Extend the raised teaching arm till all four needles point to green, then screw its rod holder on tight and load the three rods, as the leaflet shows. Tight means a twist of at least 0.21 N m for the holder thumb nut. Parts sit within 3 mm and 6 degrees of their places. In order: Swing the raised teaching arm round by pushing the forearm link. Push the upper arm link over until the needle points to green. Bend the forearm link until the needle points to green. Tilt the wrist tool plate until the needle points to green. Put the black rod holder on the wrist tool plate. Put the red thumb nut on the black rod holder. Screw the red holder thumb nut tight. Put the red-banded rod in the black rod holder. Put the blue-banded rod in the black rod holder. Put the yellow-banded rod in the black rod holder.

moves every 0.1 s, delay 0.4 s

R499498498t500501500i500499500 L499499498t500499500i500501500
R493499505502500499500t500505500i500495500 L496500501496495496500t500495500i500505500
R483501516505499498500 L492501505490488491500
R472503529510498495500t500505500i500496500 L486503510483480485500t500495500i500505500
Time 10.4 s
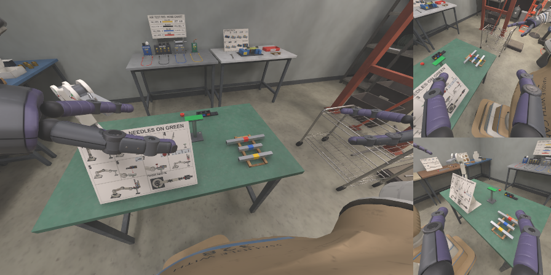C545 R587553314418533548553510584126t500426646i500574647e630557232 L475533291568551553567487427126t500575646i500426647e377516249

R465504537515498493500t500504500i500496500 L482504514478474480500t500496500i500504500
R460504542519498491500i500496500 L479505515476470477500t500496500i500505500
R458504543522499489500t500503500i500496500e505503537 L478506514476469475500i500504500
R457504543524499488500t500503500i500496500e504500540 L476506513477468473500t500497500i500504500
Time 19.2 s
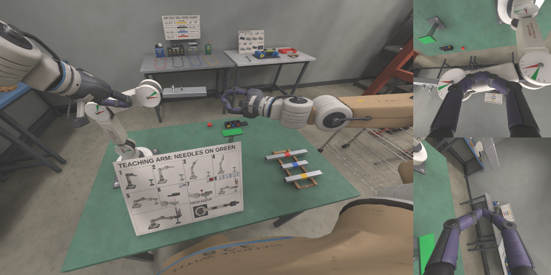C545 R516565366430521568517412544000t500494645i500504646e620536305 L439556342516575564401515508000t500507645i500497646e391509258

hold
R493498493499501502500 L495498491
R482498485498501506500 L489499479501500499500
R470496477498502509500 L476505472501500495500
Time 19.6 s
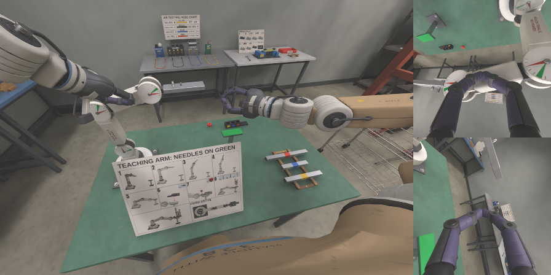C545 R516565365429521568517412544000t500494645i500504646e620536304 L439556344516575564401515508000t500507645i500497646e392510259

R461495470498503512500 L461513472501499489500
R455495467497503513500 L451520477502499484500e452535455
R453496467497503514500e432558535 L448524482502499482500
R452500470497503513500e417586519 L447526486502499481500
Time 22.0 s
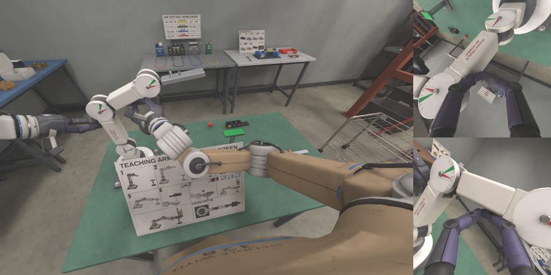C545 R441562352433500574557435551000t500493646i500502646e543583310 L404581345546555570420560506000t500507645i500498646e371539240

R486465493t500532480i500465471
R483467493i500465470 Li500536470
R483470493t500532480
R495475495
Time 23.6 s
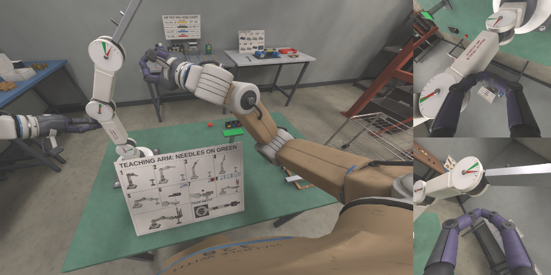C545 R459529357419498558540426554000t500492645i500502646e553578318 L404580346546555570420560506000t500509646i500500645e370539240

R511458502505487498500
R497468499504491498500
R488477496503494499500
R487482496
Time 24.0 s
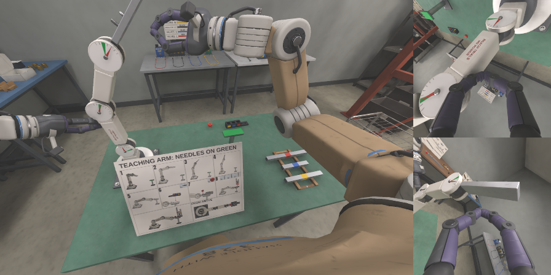C545 R469511360406500534520417553000t500492645i500502646e563559327 L403581345546555570420560506000t500509646i500500645e370539240

R487482495
R486481495i500463470
R484480494
R484482494
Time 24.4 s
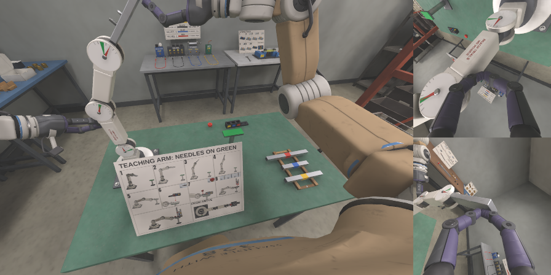C545 R467500359402501522511414550000t500492645i500501646e562544330 L403581345546555570420560506000t500509646i500500645e370539240

R483484494
R483486495
R482487495
R483489495
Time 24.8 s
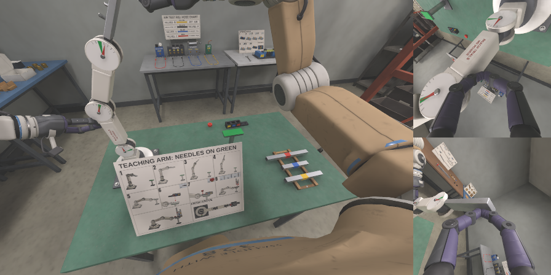C545 R460493358402501522511414550000t500492645i500501645e556538329 L403581345546555570420560506000t500509646i500500645e370539239

R488492495
hold
hold
hold
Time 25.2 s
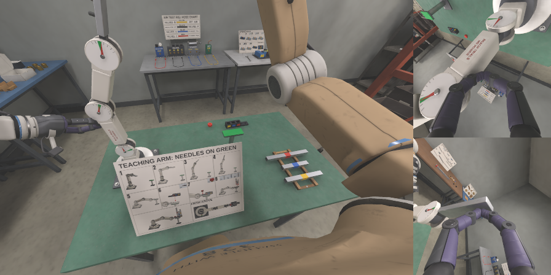C545 R453489356402501522511414550000t500492645i500502645e550532328 L403581345546555570420560506000t500509646i500500645e369539239

hold
R514501490497500501500t500527483i500465472
R528502481494500502500t500511493i500484488
R542504477492497503500t500487500i500515500
R550506475491491504500t500475501i500530501e533518506 L509498501
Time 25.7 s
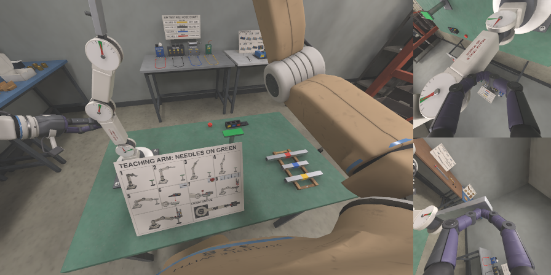C545 R450487355403500522511414550000t500492645i500502646e548530327 L403581345546555570420560506000t500509646i500500645e370539240

R551507480491483505500i500530502e539520504 L515497502499501503500
R548507486492477506500t500484501e539519501 L523495504497502506500
R543506492493473507500e527515499 L530496506496503508500t500469481
R540506496495471507500i500503500e519506498 L535497507496503508500
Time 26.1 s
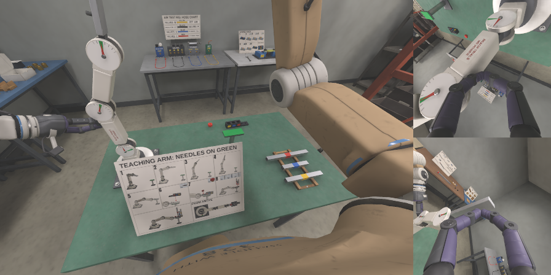C545 R462488347402499519512419558001t500488644i500506644e554535329 L404581346546555570420560506000t500509646i500500645e370539240

R535505498496472507500e515492500 L536499507496502509500
R533505499496472506500e516479499 L532500506496502509500
R534509502496476504500e516471497 L527502505496502508500
R537513506495479502500e515464496 L526503505497502507500
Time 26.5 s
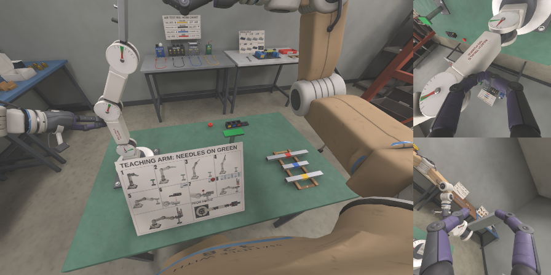C545 R481491341401490487498427568049t500467646i500533646e570543330 L409580347543561567416554505000t500510646i500501645e372536244

R541516510494484500500e518468493 L526504505497502507500
R546524517493491497500 L526507504496502508500
R548530521492498493500 L526509504496502509500i500535471
R546533525492505490500 L528512504496502508500i500534472
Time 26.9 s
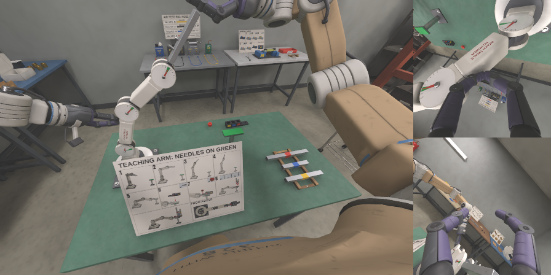C545 R494495341414482452477430568050t500467646i500533646e577537329 L419581349537569562410544505000t500510646i500501645e377532251

R544536527491510489500 L528515504496502508500
R541537528491515488500 L525515503496502508500
R537536527491519487500 L522516502496502508500
R535536527491522487500 L522518502495503508500
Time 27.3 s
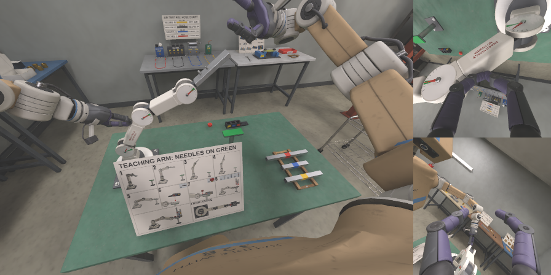C545 R513506349418481446466440573050t500467646i500533646e587528326 L427584351531576558406534505000t500510646i500501644e384529259

R535536526491522487500 L519517502496502508500
R535537523490521487500 L514515501497502507500
R537538521490520486500 L511509499497502505500
R538539517490518486500 L507494495
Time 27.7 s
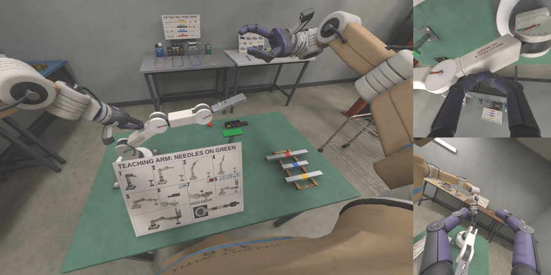C545 R529523363405491471477457587050t500467646i500533646e599530321 L435591353523582552403523506000t500510646i500501644e393528266

R538538513491516486500 L504477492501501500500t500471483i500534473
R538538508490515485500e514498489 L508466488502504500500i500535472
R539537504490513485500e509493491 L518463485503510500500t500470481i500537470
R540538502489512484500e505490495 L531464484505518499500
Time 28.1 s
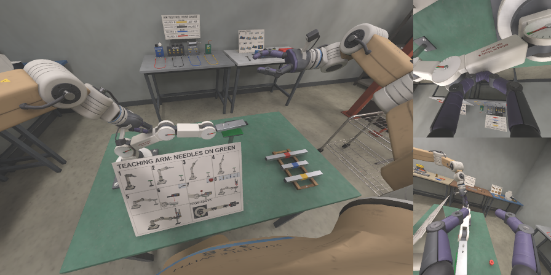C545 R545540374400508501499473596050t500467646i500533646e608534315 L440595353517586548401515508000t500509646i500499645e402528271

R540538500488511482500e502487499 L539469485507523499500
R541538497488511480500e499487500 L544472485508526499500
R542537494488511479500e495488502 L547474485508528499500
R541537491487510477500e491488506 L547476485509528499500
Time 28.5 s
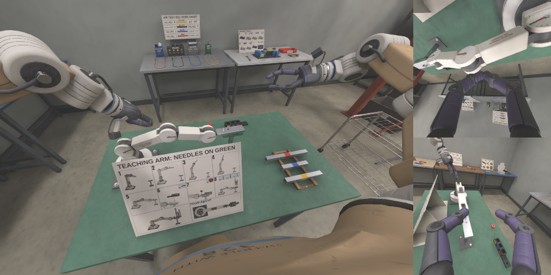C545 R563558379406530518515487598050t500467646i500533646e615534309 L446581349522584549403514519000t500508646i500499645e401521269

R540536489486510476500e489490508 L545477486509527499500
R538534488486510475500e487492508 L540479487507524499500
R537534487486510475500e490496508 L532483490506519498500
R539535486487510475500 L524487492505514498500
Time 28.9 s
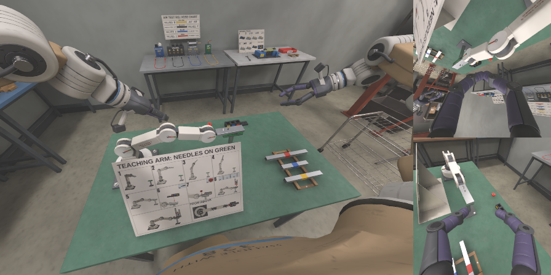C545 R582576379423558524529498596050t500467646i500533646e615529308 L466570343541578546418510556000t500508646i500499645e401517268

R539535486488511476500 L514491494503509499500
R539536486489512477500 L506495496
R537535487491511479500
R536534488493510481500 L499499498
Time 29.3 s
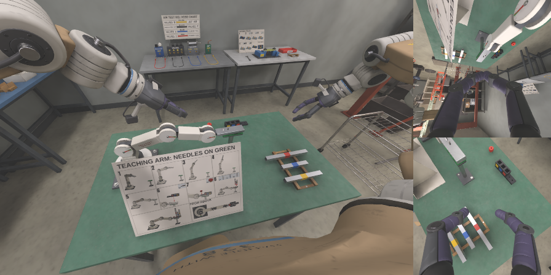C545 R601593374452586519544505590050t500467646i500533646e613527309 L482562339556573539440504580000t500508646i500499645e406514269

R530527490495509485500
R521519492497506490500
R512512494499504494500
R505505496500502496500
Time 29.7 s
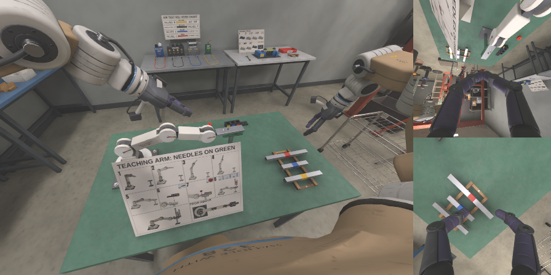C545 R620609369484598510559502580050t500467646i500533646e612530311 L485560338559572536445503583000t500508646i500499645e407513270

hold
hold
R498498497
hold
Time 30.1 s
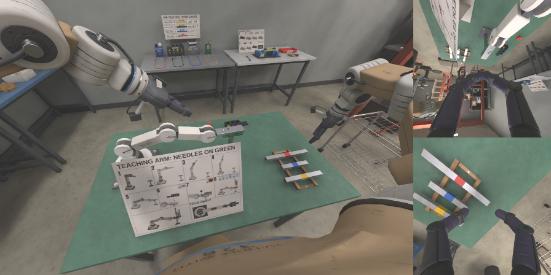C545 R629618366497600507566497575050t500467646i500533646e611534312 L485560338559572536445503583000t500508646i500499645e407514270

hold
L499499498
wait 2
B499499502
B497496508
B495492517
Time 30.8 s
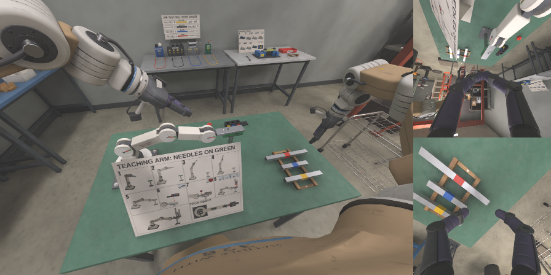C545 R629618366498600507566496575050t500467646i500533646e611534312 L485561338559572536445503583000t500508646i500499645e407514270

B492487527
B488482536
B485477545
B483473554
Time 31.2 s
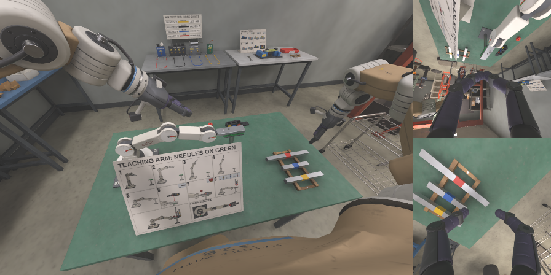C545 R629618366498600507566496575050t500467646i500533646e612534311 L485561338559572536445503583000t500508646i500499645e407514270

B482470560
B480467566
B478464572
B476461578
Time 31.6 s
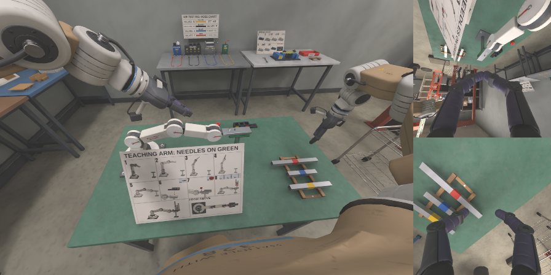C545 R629618366498600507566496575050t500467646i500533646e612534310 L486561338559572536445503583000t500508646i500499645e407514272

B476459579
B476458581
B476458582
L499499499500501500500 B476460579
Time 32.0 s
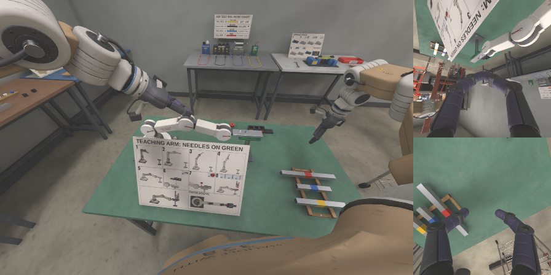C545 R629618366498600507566496575050t500467646i500533646e612534309 L485561338559572536445503583000t500508646i500499645e406514273

B476461577
B477462576
B478464572
B480467565
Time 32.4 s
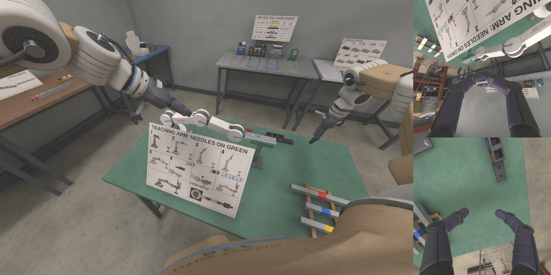C545 R629618366498600507566496575050t500467646i500533646e611534312 L485561338559572537445503583000t500508646i500499645e407514270

L499499498 B482470559
B485475550
B486479542
B489483533
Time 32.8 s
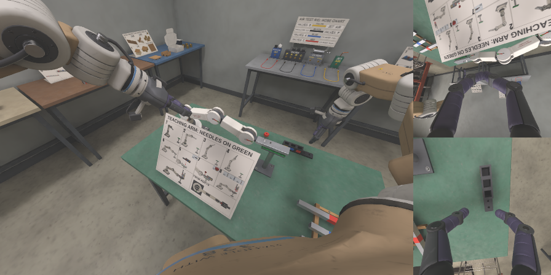C545 R629618366498600507566496575050t500467646i500533646e611534310 L485561338559572536445503584000t500508646i500499645e406514273

B492488524
B496493514
hold
hold
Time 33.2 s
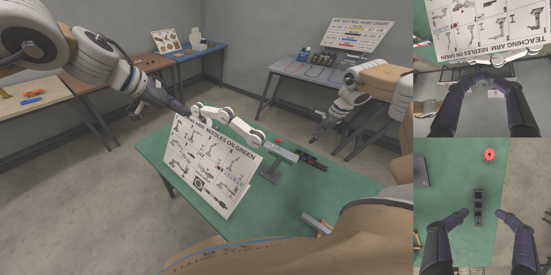C545 R628618366498600507566496575050t500467646i500533646e611534311 L485561338559572536445503584000t500508646i500499645e406514271

hold
hold
hold
hold
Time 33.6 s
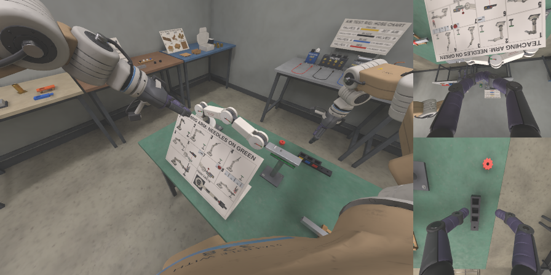C545 R628618366498600507566496575050t500467646i500533646e611534312 L485561338559572536445503584000t500508646i500499645e406514270

hold
hold
R499499498 L499500498
R499504498e493516506 L499505498e503515505
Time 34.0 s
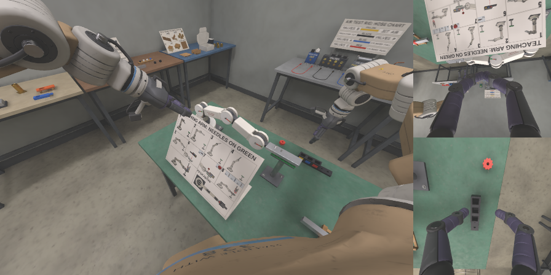C545 R629618366498600507566496575050t500467646i500533646e612534312 L485561338559572536445503584000t500508646i500499645e407514270

R499512497e490530509 L499513498e504529507
R499519496e489535510 L500519498e505534507
R498519496e491529508 L500518498e505531506
R497512496e494518505 L499512498e505525505
R497503496 Le504515504
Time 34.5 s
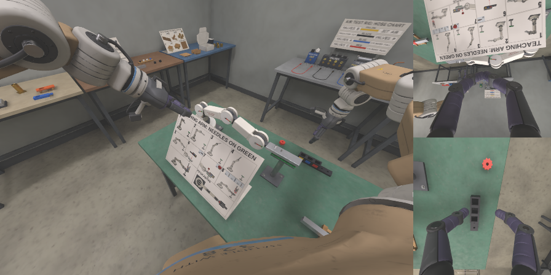C545 R629618367498600507566496575050t500467646i500533646e611535313 L485561338559572536445503584000t500508646i500499645e407515270

L500500497
hold
R498499497
hold
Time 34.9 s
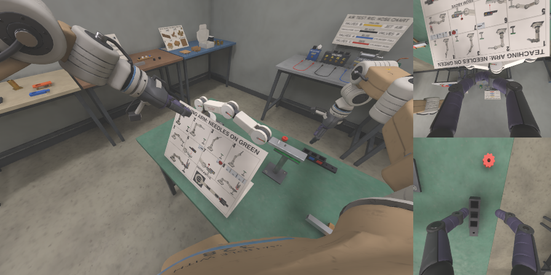C545 R629618366498600507566496575050t500467646i500533646e609539314 L485560337559572536445503584000t500508646i500499645e408520272

R499500495
R503507488497501497500
R507516480493502494500e497507503
R509521476490502492500e490509508
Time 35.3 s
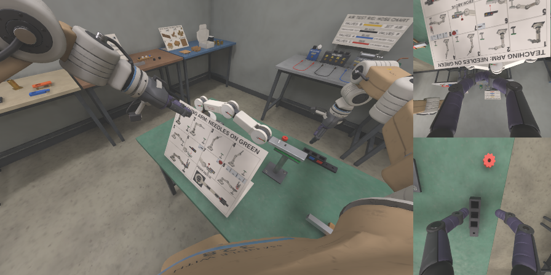C545 R629618366498600507566496575050t500467646i500533646e609539314 L485560337559572536445503584000t500508646i500499645e408522273

R510521476489502491500e483512512
R508517480492502493500e487512510
R505511485495501496500e493507505
R502505489
